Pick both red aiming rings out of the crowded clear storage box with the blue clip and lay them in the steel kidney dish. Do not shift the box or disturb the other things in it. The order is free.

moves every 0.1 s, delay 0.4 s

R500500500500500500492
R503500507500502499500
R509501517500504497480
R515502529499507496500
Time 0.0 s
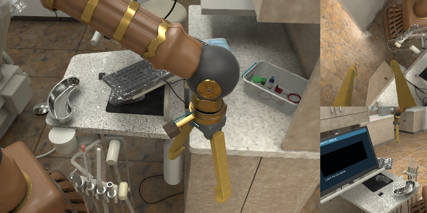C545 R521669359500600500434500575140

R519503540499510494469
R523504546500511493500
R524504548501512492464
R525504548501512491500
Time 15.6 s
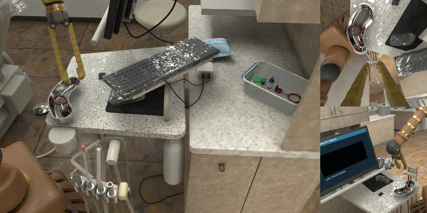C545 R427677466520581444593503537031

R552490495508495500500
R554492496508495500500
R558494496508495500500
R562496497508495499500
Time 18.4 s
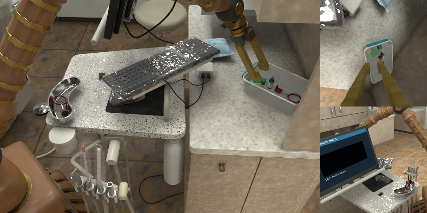C545 R603701497552586503563460566031

R526525511498499505500
R518521507498499504500
R512515503
R507509501
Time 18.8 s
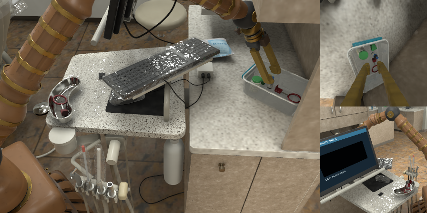C545 R618711504548587502563463569031

R503506501500500500500
R501502501
hold
hold
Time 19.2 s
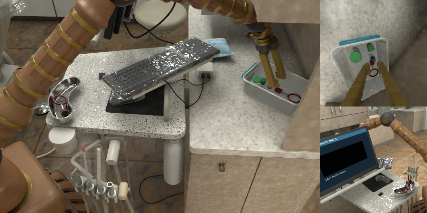C545 R624719506545589501564468570031

R501506498
R503512497501500500500
R505515498
R505513499
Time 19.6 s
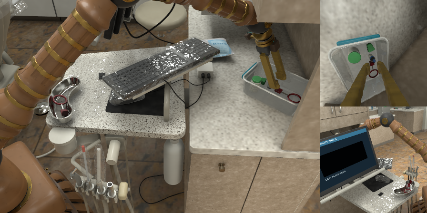C545 R624719506544590501564468570031

R504510500
R504506500499500499500
hold
hold
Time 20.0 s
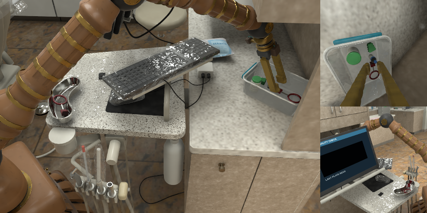C545 R626725505544590501564467570031

hold
R500500500500500500469
hold
hold
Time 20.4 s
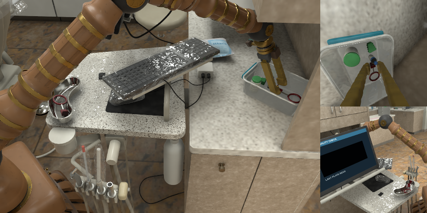C545 R627727505545589501564467570031

hold
hold
hold
hold
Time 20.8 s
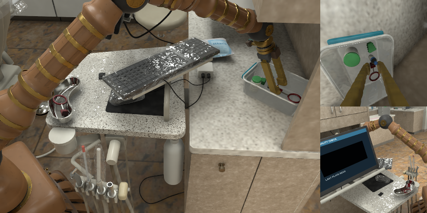C545 R627727505545589501564468570031

hold
R500499500
R500490500
R499480500
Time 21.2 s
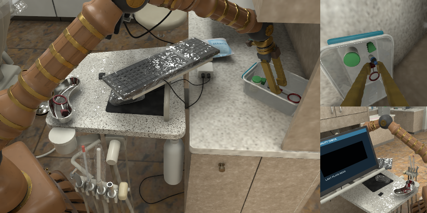C545 R627727505545589501564468570025

R497472499501500499500
R493472497501500497500
R483476493500500495500
R473479489500501493500
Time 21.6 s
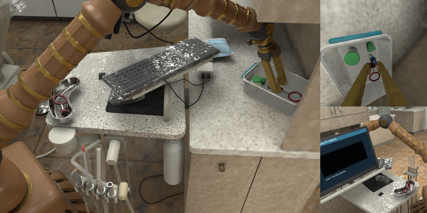C545 R627722505545589501563467570024

R466479487501502495500
R463478487501502498500
R464479487500502500500
R469482489500502502500
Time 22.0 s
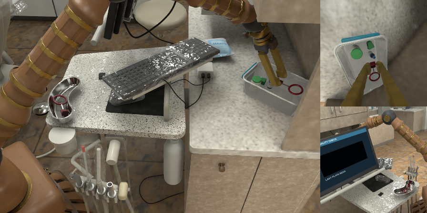C545 R620712502552585501561462569024

R477486491500502503500
R484491494
R492495497
hold
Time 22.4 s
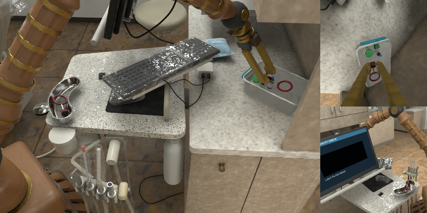C545 R605703497554584501562459567024

hold
hold
R490495496500501501500
R479489492501502502500
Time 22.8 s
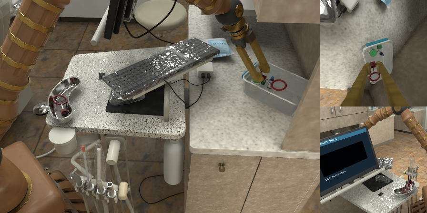C545 R601701495553585501563460567024

R467483488501502504500
R459480484501503505500
R455478483500503506500
R454479482500503506500
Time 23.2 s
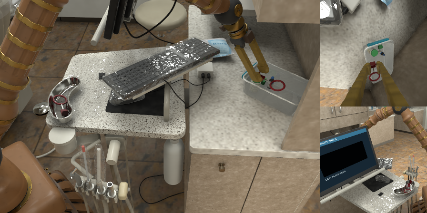C545 R596698494552585501564460565024

R453480481500504507500
R452479481500504507500
R452479482500504507500
R452480482499505507500
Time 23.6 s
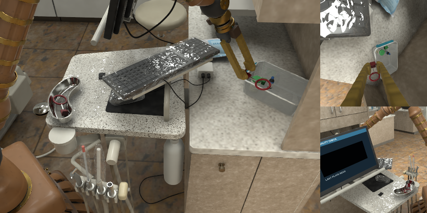C545 R577690487547588500569463562024

R452482481499505507500
R451482481499505507500
R451482482499505507500
R451483482498505507500
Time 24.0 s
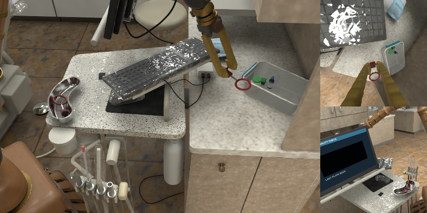C545 R556681479539592498576469557024

R450484483498506507500
R449485484498506507500
R449485485498506506500
R449486486497506506500
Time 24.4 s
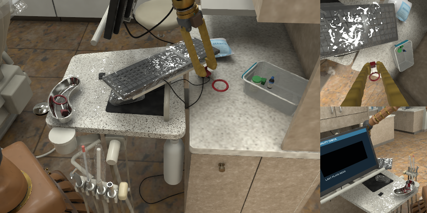C545 R535674471532595494582476552024

R448487487496506506500
R447489490496506506500
R446491492497506506500
R446492495497506506500
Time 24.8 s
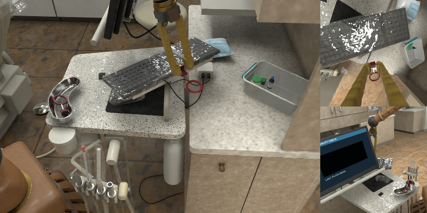C545 R512667464524596490588483545024

R446494497496506505500
R445497499495506505500
R445499502496506505500
R445501505496505505500
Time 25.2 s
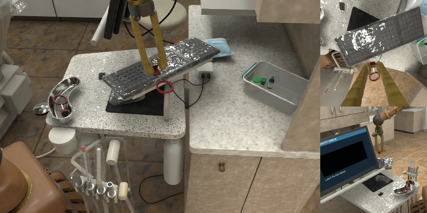C545 R489663461517597483592490538024

R446504508496504504500
R447508509497503504500
R448511512498502503500
R449514515498501503500
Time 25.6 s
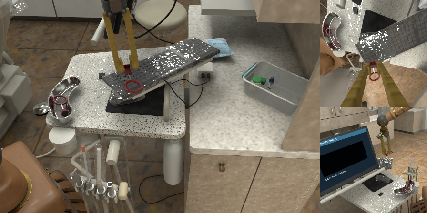C545 R465663462512596475595496531023

R451517516498500503500
R452519517499500502500
R453522518500499501500
R454523518501498500500
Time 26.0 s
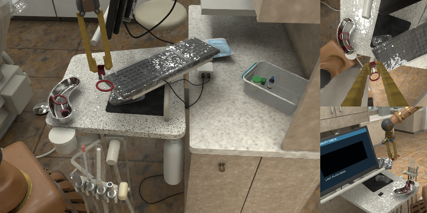C545 R443668467510595470596499528023

R456524516502498499500
R458524514503497498500
R460527511503497497500
R462529509504497496500
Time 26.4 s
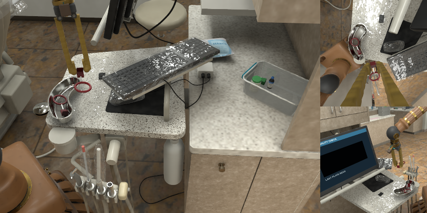C545 R422677474512594468595498531023

R467533507505497497500
R473536504505497498500
R483533502504498499500
R492526501
